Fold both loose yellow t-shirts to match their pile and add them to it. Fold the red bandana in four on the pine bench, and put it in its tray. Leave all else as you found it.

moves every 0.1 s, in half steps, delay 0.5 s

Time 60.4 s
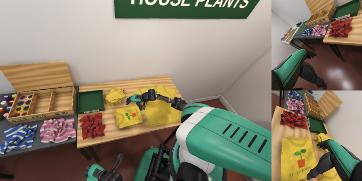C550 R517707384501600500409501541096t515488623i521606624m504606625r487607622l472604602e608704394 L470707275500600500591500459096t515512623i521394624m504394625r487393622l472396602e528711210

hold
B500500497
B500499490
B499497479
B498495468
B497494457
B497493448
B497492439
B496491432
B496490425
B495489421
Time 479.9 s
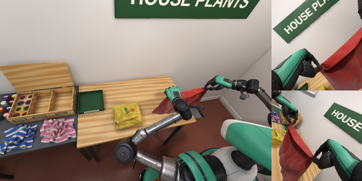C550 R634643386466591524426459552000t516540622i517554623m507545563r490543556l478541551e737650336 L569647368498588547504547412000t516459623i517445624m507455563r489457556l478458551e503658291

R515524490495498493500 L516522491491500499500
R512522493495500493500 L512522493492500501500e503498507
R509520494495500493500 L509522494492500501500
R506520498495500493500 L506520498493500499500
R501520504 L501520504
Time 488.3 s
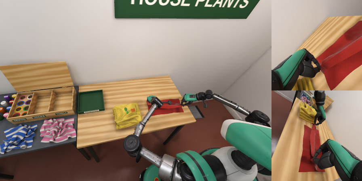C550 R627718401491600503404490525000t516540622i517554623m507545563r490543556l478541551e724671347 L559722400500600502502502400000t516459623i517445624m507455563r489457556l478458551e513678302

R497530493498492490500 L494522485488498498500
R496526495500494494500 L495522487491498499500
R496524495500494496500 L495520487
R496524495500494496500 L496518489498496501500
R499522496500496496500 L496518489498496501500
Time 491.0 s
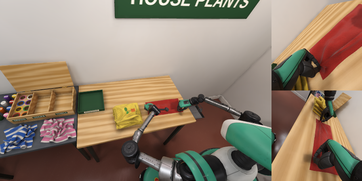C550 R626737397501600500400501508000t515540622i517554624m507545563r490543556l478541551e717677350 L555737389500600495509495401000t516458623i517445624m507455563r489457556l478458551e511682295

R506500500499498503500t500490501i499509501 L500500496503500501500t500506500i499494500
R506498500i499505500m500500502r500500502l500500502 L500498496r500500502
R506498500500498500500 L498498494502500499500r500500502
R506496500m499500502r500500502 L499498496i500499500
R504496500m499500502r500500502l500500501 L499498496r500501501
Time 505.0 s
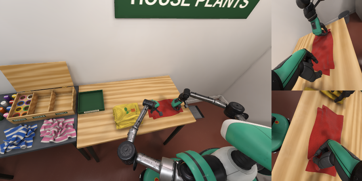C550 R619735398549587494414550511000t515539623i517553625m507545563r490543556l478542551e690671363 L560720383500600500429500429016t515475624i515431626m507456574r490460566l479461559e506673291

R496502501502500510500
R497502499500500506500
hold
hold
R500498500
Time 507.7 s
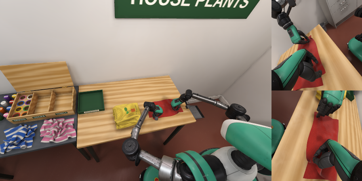C550 R616737399537593495408537511000t515539623i517553625m507545563r490543556l478542551e694673361 L569735379500600500405500469015t515474624i515432626m507456574r490460566l479461559e512681298

hold
Lt500499500i500501500
Lt501493499i501507499m500500499r500500499l500499499
Lt501488497i502512497m500500497r500500497l501500497
Lt501486496i502514496l501499497
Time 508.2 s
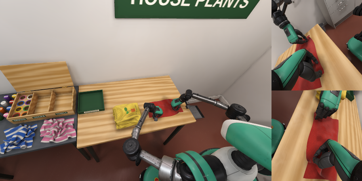C550 R616737399537593495408537511000t515539623i517553625m507545563r490543556l478542551e694673361 L570738379501600500404501471014t515474624i515433625m507457574r490460566l479461559e513682298

Lt501489497i502510497m500500497r500500497
Lm500500497r500500497l501499498
Lm500500497l500500498
Lt500496499i500504499m500500497r500500497l500500498
Li500505499m500500497r500499497l500500498
Lt500495499m500500497l500499498
L497500499i501506499m500500497r500499497l500499498
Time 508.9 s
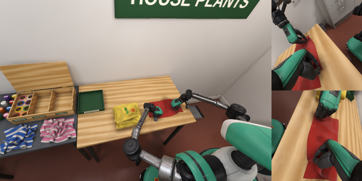C550 R616737399537593495408537511000t515539623i517553625m507545563r490543556l478542551e694673361 L570738379500600500404500471000t516462621i517446622m507457571r490460563l479460556e513682298

Lt501493498i501506498m500500497l500499498
Li501507498m500499498r500499498
R500500500 Lt501492498l500499499
Lr500498499
Li501507498
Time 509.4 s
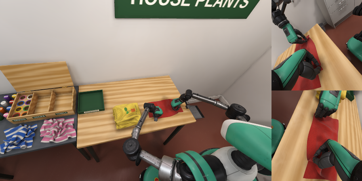C550 R616737399537593495408537511000t515539623i517553625m507545563r490543556l478542551e694673361 L570738378500600500404500471000t516461622i517446623m507456566r490459559l478460553e513682298

L498502501i501508497
Lt500491497
Lt501491497
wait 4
R500500500501500502500
R504496500502502506500 L498500501500500504500
R512492502502502510500 L497496503497498508500
R519486503502502514500 L498490505497498510500
R526482505502502514500 L497484508497498510500
R530478505502502516500 L495476509497498510500i502509497
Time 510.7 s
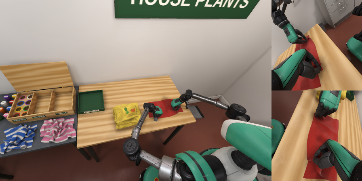C550 R616737399537593495408537511000t515539623i517553625m507545563r490543556l478542551e694673361 L570738378500600500404500471000t516461623i517447624m507455563r490457556l478458551e513682298

R533474506502502514500 L492472512497496510500
R533474506502502514500 L490468513497496510500e500478517
R531476507502502514500 L490468513497498508500t500490497e502476516
R521486504 L492478507498500505500
R509492501 L497490503499500503500
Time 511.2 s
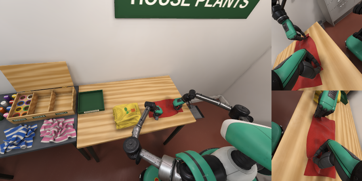C550 R619734399529596496405529513000t515539623i517553625m507545563r490543556l478542551e701673359 L569737379494600498405494470000t516461623i517447624m507455563r490457556l478458551e513681300

Li501510496
Lt500490496
hold
R500500494499496498500 L497500499499500503500
R496502484500490494500 L490500496497500510500
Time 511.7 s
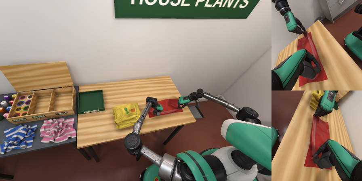C550 R626729401517599498403517515000t515539623i517553625m507545563r490543556l478542551e711672355 L566729382487599496406486468000t516461623i518447624m507455563r490457556l478458551e514676304

R492504475499484487500 L487500494495500515500
R490504476500480485500 L485502495495500515500
R492504480500480485500 L490504496493500516500
R494506485499480487500 L492504497493500516500
R496508491498484490500 L495502498496500512500
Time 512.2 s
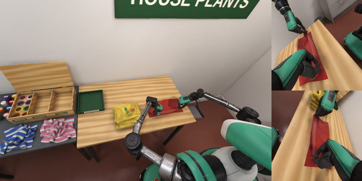C550 R626729400517598497403518514000t515539623i517553625m507545563r490543556l478542551e711672355 L566730382486599495406485468000t516461623i517447624m507455563r490457556l478458551e514676304

R500508496499490496500 L496504500
R502508499500494500500 L497506499500500500500
R503510501501496502500e504498500 L498508501
R501510502501496502500 L497510503501500497500
R501512504500496504500 L497512503
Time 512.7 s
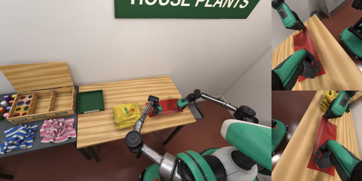C550 R624730395528596501404528499000t515539623i517553625m507545563r490543556l478542551e707672357 L563730381474596491409472469000t516461623i517447624m507455563r490457556l478458551e515674306

R500512504500496504500 L495510504501500497500
R500514506499496503500 L496512506501500497500
R501514508501496502500 L496514506501500497500
R500516511499498503500 L498516505501500497500
R499514509499498503500 L498514505501500497500
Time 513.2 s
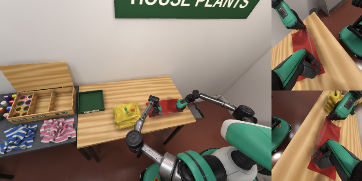C550 R624732395529596502405529492000t515539623i517553625m507545563r490543556l478542551e705672358 L562732381472596490410471469000t516461623i517446624m507455563r490457556l478458551e516675307

L497508503
hold
R503500501
hold
R503500501501500502500 L497500499501500497500
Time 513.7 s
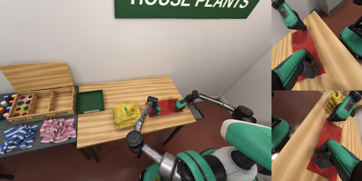C550 R624736397526596503404526489000t515539623i517553625m507545563r490543556l478542551e705674358 L562735383474596491409473469000t516461623i517446624m507455563r490457556l478458551e516676307

R503502501499500509500 L497502499504500490500
R504504500499500518500 L497502499506500483500
R504504500497500525500 L497504497508500477500
R504504500497500525500 L495504498510500477500
R507504501497502525500 L495504498510500477500
R505502502496502523500 L496502500508502477500
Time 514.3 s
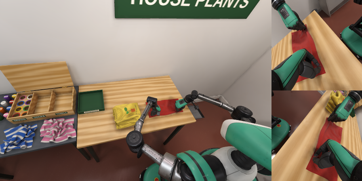C550 R623737397525597503404525488000t515539623i517553625m507545563r490543556l478542551e704674358 L562736383476597491409474468000t516461623i517446624m507455563r490457556l478458551e517677307

R505500502498500516500t501508497i501492497m500500502r500499502l500499501 L497500499505500485500
R504502500t500501500i500501500m500500504r500498505l501498505 L497500499t501490497
R504500500t500496501i499507501m500497508r500496507 L497500499t501493498i501506498m500500502r500501502l500501501
R506500500t500495501i499507501m500499509r500498507l501498507 Lt500501500i500498500m499500504r500501504l501501503
R506498500t500492501i499509501r500499505l500499504 L497500497t500506501i499493501m499501509r500503507l501503506
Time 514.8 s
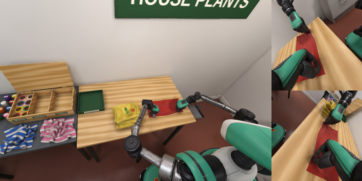C550 R623738397507600501401507488000t515539623i517553624m507545563r490543556l478542551e710678354 L562737383493600498406493467000t516461623i517447624m507455563r490457556l478458551e514680301

R508500499t500496500i499504500r500501503 L495500498t499507501i498492501r500502508l501502507
R509500501t500494500i499505500m500500502r500500502l500500501 L495500498t499508501i498492501
R509500501t500499500i500501500 L495500498m500500502
R509498501t500494500i500506500 L495500498t500504500i499494500m500500502l500500501
R509500501t500498500i500502500 L495500498r500500501l500500501
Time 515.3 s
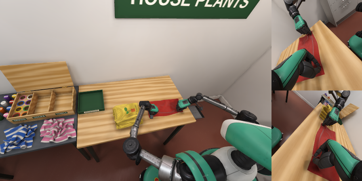C550 R624738397500600500401500488000t515536624i516558625m507543571r490540563l479539556e713679352 L561737383500600500406500467000t516461623i517446624m507456565r490458558l478459552e513681299

R507500501t500493500i499507500 L495500498t500504500i499493500
R506500500t501498500i500502500 Li499493500
R504498500t501493500i500507500 L497498499t500505500i500492500
Rt500495500 Li500493501
hold
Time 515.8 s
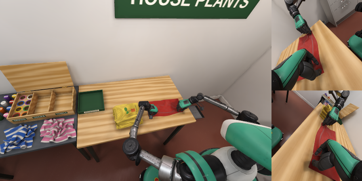C550 R626738397500600500401500488009t515530624i515564626m507543575r490540566l478539559e714679351 L560737383500600500406500467008t515470624i515437625m506456573r490460565l479461559e513681298

Li500501500
Li500504500
R502500499
Li500503500
hold
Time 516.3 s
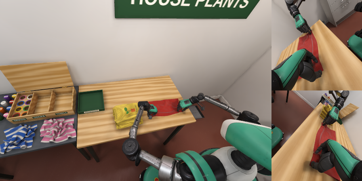C550 R628738398500600500401500488021t515522624i515572626m507543575r490540566l478539559e715679351 L559737382500600500406500467018t515475624i515428625m506456574r490460566l479461560e512681298

R500494500 L499494498i500502500
R500486500 L497488499
R503476501 L497478499i500501500e494486500
R503470501 L497472499e494482500
R503466501 L497468499
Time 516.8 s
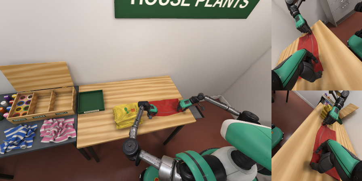C550 R628738398500600500401500488023t515520624i515573626m507543575r490540566l478539559e715679351 L559737382500600500406500467018t515476624i515430626m506456574r490460566l479461560e512681298

R503464501 L497468499
R500466504 L500470500
R495466509 L503472501500498500500
R487464512e488484513 L505474502
R481462518 L505474502500496500500
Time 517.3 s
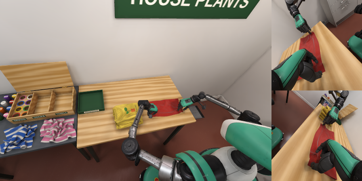C550 R628733398500600500401500488023t515520624i515573626m507543575r490540566l478539559e716677351 L559733382500600500405500467017t515476624i515431626m506456574r490460566l479461560e511679298

R477460522 L506474504
R477462522 L509476505500496500500
R485474517
L503494501
hold
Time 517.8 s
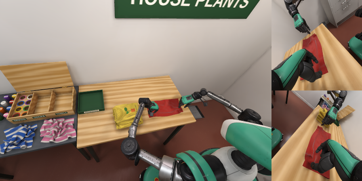C550 R627724400500600500401500488023t515520624i515573626m507543575r490540566l478539559e715674352 L559726382500600500406499466017t515476624i515431626m506456574r490460566l479461560e510676298

hold
hold
R497516486
R493530473i500499500
R493538466
R494536470t500501500
